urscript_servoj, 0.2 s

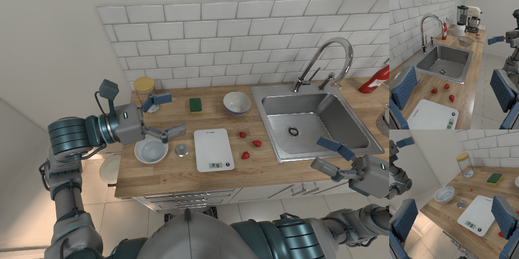R joints 4 53 83 142 -51 86 29, 213 -326 1285, 71 69 -13, 62 -71 -35, 96. L joints 73 30 -24 136 -96 61 29, 324 -7 1348, 22 -97 -7, -97 -23 6, 96. Torso joints 359. Base. Camera 77 -12 1649, 54 -7 -84, -14 -99 0
servoj([0.0667, 0.9176, 1.4476, 2.4736, -0.8814, 1.4932, 0.4996]) # right
rq_move(0) # right
servoj([1.2736, 0.5289, -0.4121, 2.3802, -1.6681, 1.0719, 0.5024]) # left
rq_move(0) # left
set_torso([0.359])
set_base([0.000, 0.000, 0.0000])

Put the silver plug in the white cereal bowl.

servoj([0.0671, 0.9190, 1.4493, 2.4728, -0.8797, 1.4937, 0.5023]) # right
servoj([1.2735, 0.5284, -0.4134, 2.3787, -1.6681, 1.0722, 0.5014]) # left
rq_move(8) # left
